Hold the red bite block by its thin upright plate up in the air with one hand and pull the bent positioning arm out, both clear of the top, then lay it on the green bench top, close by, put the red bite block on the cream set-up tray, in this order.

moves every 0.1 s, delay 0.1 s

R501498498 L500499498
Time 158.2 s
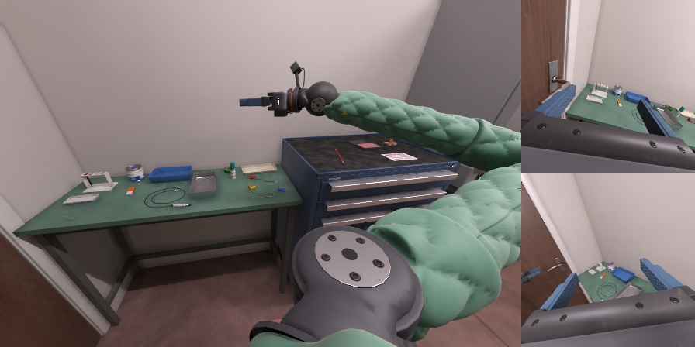C528 R490517401409507540540505591110e653544331 L331548317475507597597496525110e336585145

R501496498 L500496499
R501490498e498489503 L501490499e500492502
R501482499e498480503 L501482499e500484502
R501474499e498473503 L501474498e500477501
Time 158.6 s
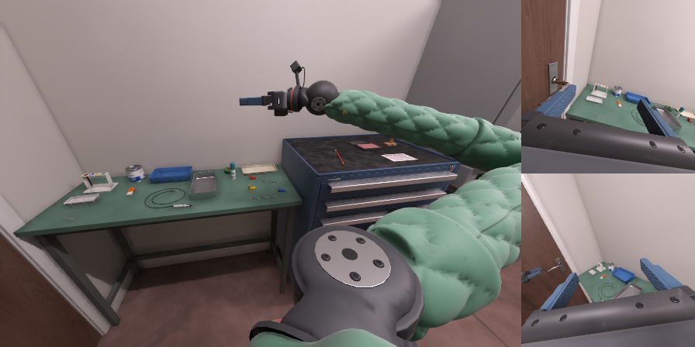C528 R491517401409507540540505591110e653544330 L331548317475507597597496525110e336585145

R501471498e497474505 L500472498e499475502
R500471498e497475505 L500472498e499475502
R500477499e498477504 L500477499e499479502
R501481499e498479503 L500481499e500483502
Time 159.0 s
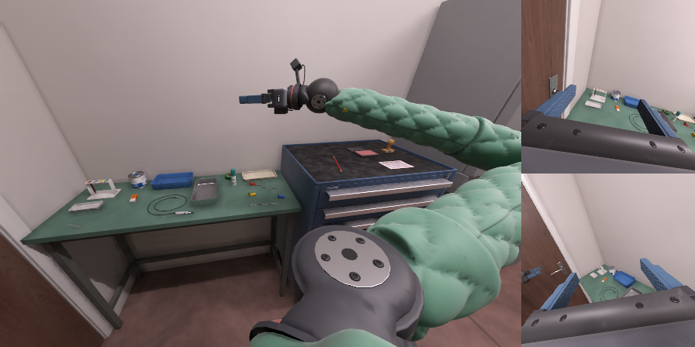C528 R490515401409507540540505591110e653543331 L331546317475507597597496525110e336583145

R501479499e499478503 L501479499e500481502
R501477498e499476503 L501477498e500479502
R501476498e498474503 L501476498e500479501
R501481498e499475501 L500482498e501482501
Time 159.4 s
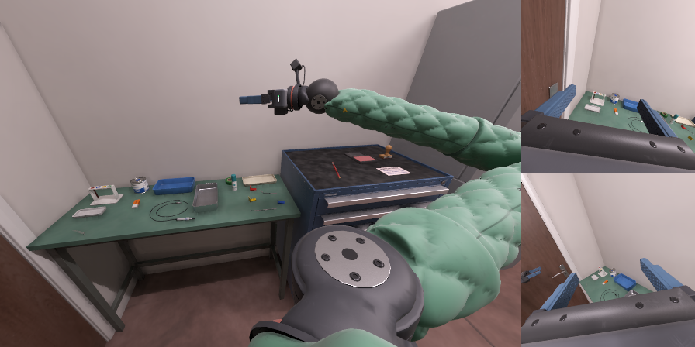C528 R491515401409507540540505591110e653544331 L332547317475507597597496525110e336584145

R501490498e499483501 L500490498e501490501
Le500497502
hold
hold
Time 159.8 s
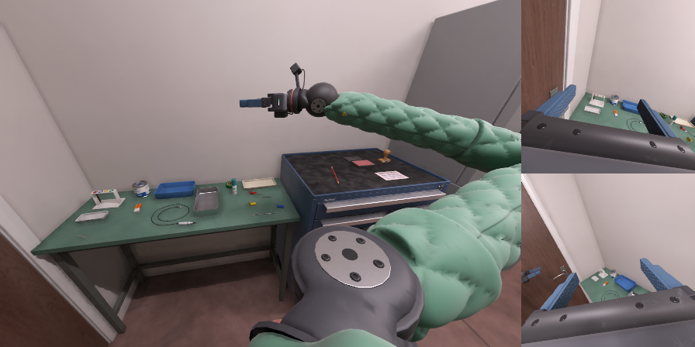C528 R491517401409507540540505591110e653544331 L331549317475507597597496525110e336585145

hold
R501499505499503499460 L509502504499499498495
R500501513497506498460 L518507510498499496487
R499506523494509496460 L526512517497498494500
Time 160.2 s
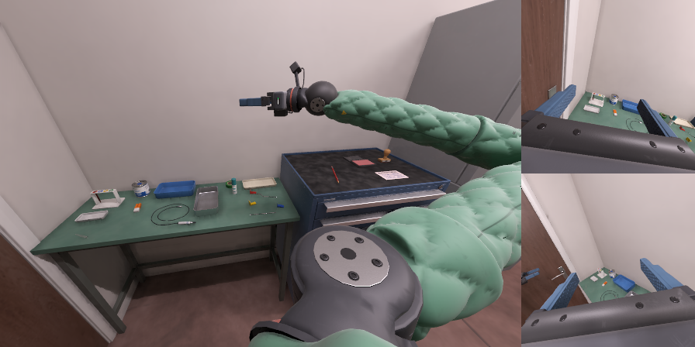C528 R490517404410509544544506590110e652538330 L335550319474509596596494526106e336586148

R499511530492512495500 L531516520496497493481
R500497493501498501500e500504502 L498500498500500500500
R501490479505493503500e506515496 L500500499
hold
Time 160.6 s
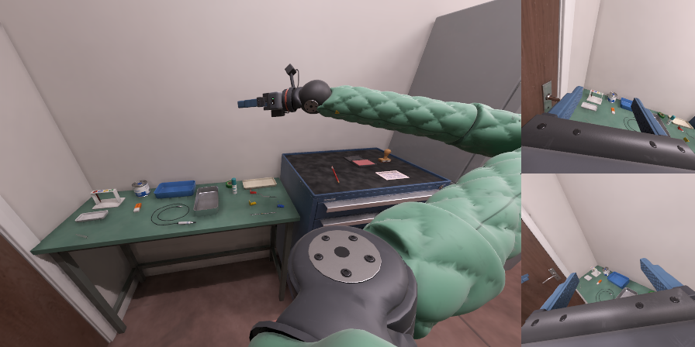C528 R490518406412511545546507588091e652535329 L336550320474510596596493526087e335587149

R499498498501499500469 L499500499
hold
R501498499500500500500 L501500500
R501499503499502499500 L502506499
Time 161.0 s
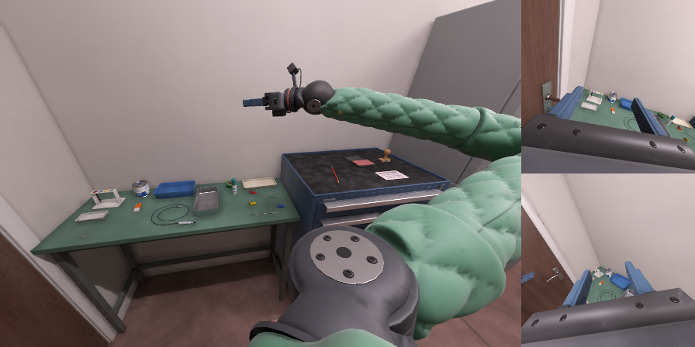C528 R490518406411511545546507589060e652536330 L336551320474510596596493527087e336587149

R500501510497505499500 L504516498
R499505519495508497500 L507530499
R500509525494511495500 L512539502500499499500
R500514530492513495500 L518546506499499497500
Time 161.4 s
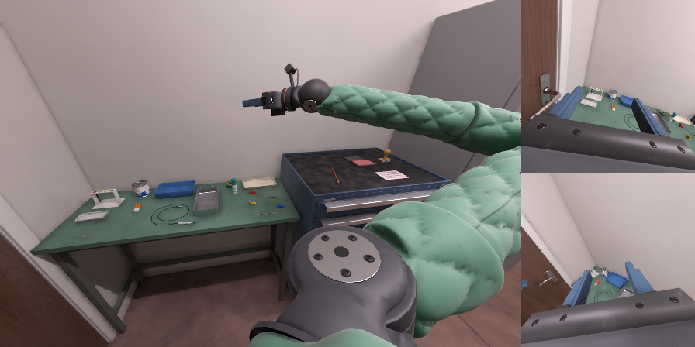C528 R490521413417518553555510583060e649532334 L339563321474511596596493527087e338595149

R500518532492514495500 L524546510498499496500e509538515
R499523530492515494500 L528542514497498495500e508536521
R498527527491515494500 L533538518496498494500e508535530
R497532525491515494500 L535533521496497493500e507531536
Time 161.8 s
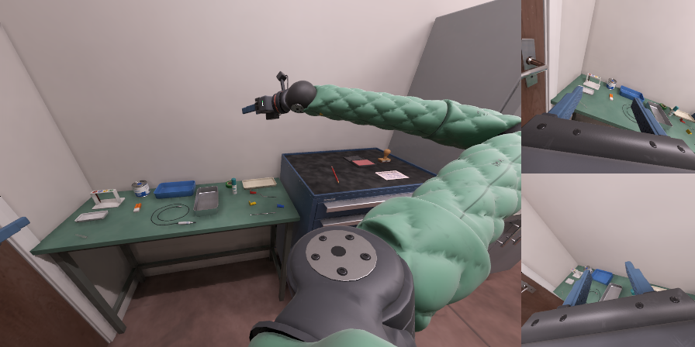C528 R489531426431531565572514568060e644531345 L350581327473516595595487529087e341610157

R497537524491515494500 L539530523495497492500e508529542
R497541521492515494500 L540525525495496491500e508524547
R497544519492515494500 L541520526495496490500e508521550
R496547516492514494500 L542518528494496490500e510519554
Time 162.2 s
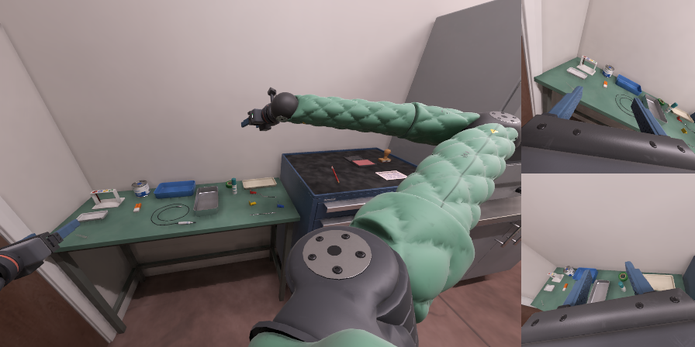C528 R487548436449545574586515549060e636532358 L366593338471527592591477536087e345621175

R496548514492513494500 L543515529494497490500e512516556
R496549511492513495500 L545512530494497490500e514514559
R496550509493512495500 L545510529494496489500e516512561
R496549507494511495500 L543507529494496489500e517509559
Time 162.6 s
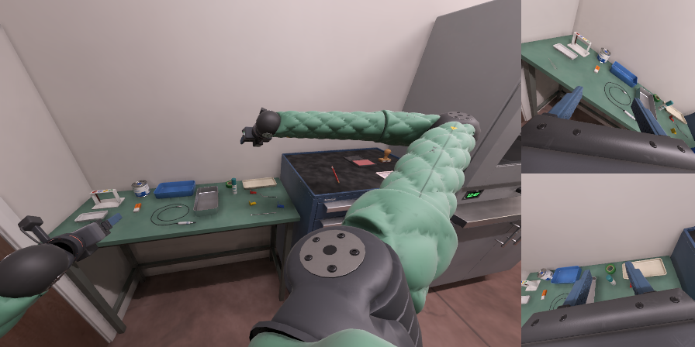C528 R486570442467557575594513531060e626534369 L384599350471539587584467542087e350627197

R495549505494511495500 L544506530494496489500e520507560
R495550504494511496500 L545505530493496489500e524506562
R496551504494510496500 L545503530493496489500
R496550503494510496500 L545502531494496489500
